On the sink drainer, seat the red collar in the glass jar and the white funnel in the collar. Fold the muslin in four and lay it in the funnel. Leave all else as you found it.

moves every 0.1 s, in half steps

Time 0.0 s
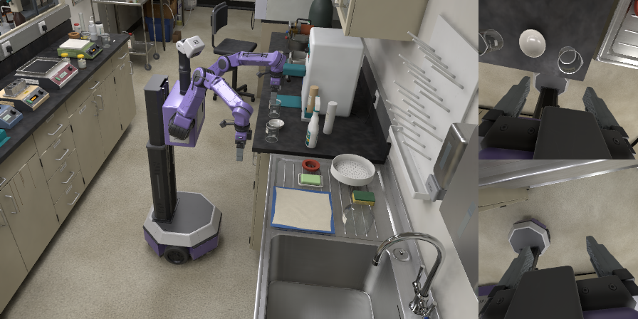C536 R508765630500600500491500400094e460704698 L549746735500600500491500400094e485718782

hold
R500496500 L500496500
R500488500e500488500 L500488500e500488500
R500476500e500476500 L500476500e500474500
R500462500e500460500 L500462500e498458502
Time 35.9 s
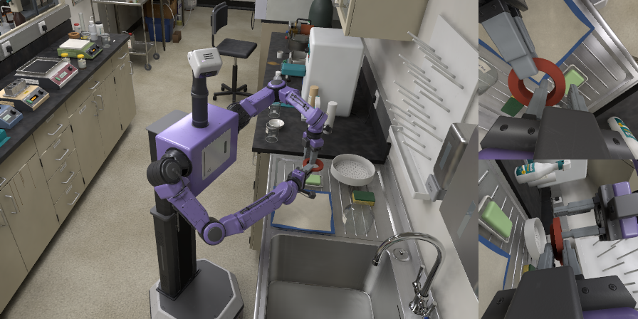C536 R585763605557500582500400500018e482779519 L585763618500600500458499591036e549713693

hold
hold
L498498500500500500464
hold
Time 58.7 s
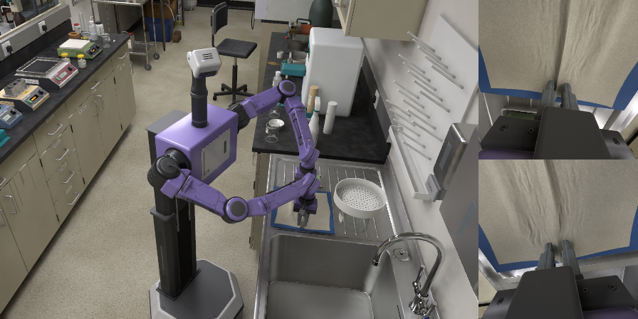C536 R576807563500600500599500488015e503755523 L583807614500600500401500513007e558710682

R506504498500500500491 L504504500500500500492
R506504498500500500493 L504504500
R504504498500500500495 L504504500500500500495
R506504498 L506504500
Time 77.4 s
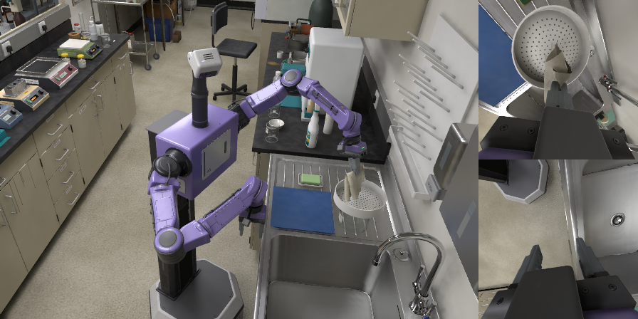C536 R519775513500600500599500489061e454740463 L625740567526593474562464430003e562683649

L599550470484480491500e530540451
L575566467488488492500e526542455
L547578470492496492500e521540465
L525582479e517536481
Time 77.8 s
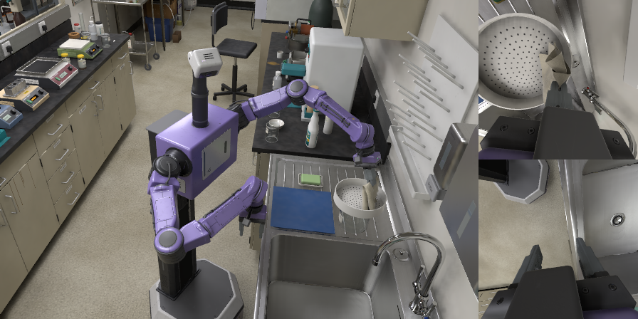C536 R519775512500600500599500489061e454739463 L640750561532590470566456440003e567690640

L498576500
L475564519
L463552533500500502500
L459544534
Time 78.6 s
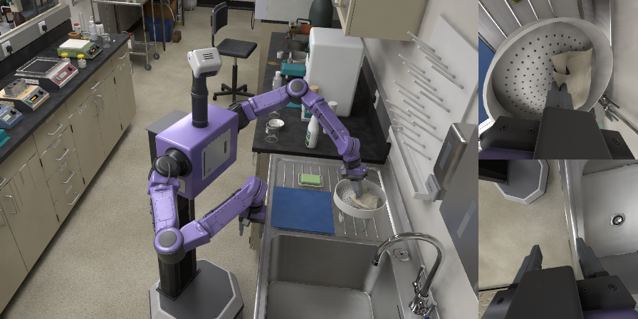C536 R519775512500600500599500489061e454740463 L631770569532590471567457439003e567692649

L479520519510500510500
L490510512517498519500
L496504504521500523500
L496502500523500525500
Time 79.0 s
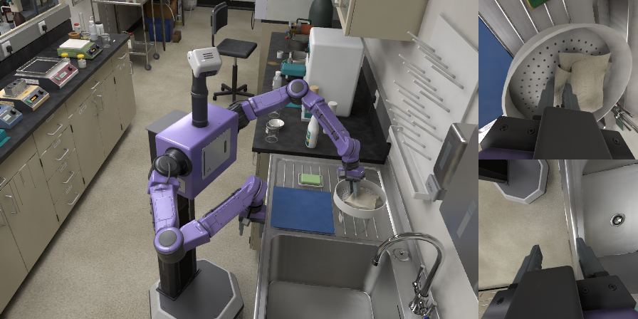C536 R519775513500600500599500489061e454739463 L628772572523595479570468436018e568693647

L490502506519500521500
L481500513515500519500
L477500523513500517500
L475496525513500515500
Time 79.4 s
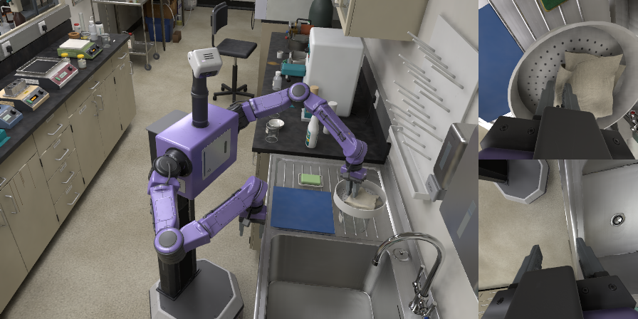C536 R519775512500600500599500489061e454739463 L626773574511599489573484433018e568693641

L481478519512500512500
L483454513510500508516e492484502
L479428517e485472521
L467414531502500502527e476462545
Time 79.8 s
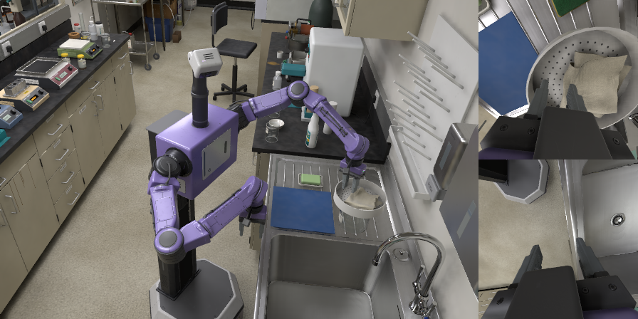C536 R519775512500600500599500489061e454740463 L622766577505600495574493433034e567690642

L448414548e467454569
L434426561500500502524e461460585
L427436565e457466588
L432446561502500502510e457476582
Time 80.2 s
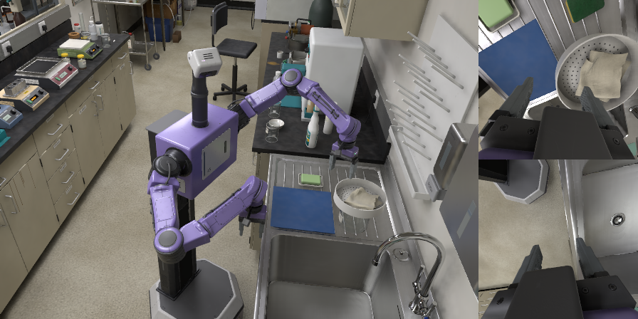C536 R519775513500600500599500489061e454739463 L612752587505600495574493433084e560683656

L446456548e463484565
L461470535
L477484519
hold
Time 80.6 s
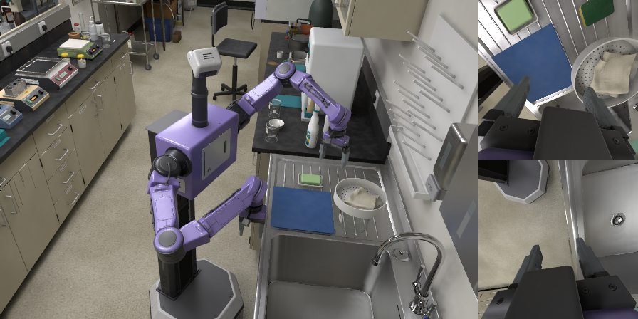C536 R519775513500600500599500489061e454739463 L604745594505600495574493433094e555681666

L498500502500500500500
hold
hold
hold
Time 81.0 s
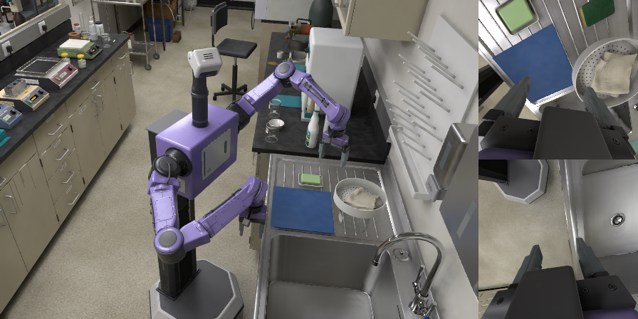C536 R519775512500600500599500489061e454739463 L604745594505600495574493433094e555681666

hold
hold
hold
hold
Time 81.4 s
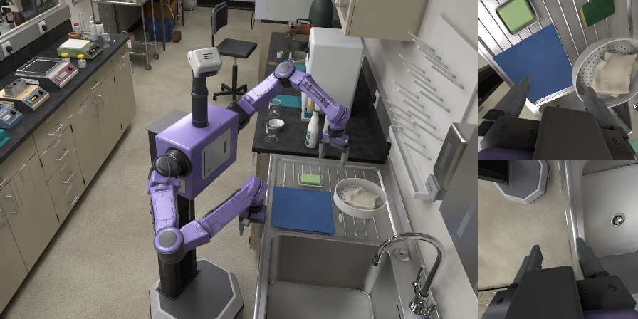C536 R519775512500600500599500489061e454739463 L604745594505600495574493433094e555681666

hold
hold
hold
hold
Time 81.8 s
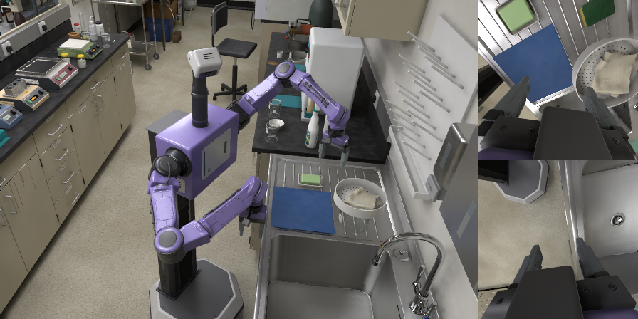C536 R519775512500600500599500489061e454739463 L604745594505600495574493433094e555681666

done
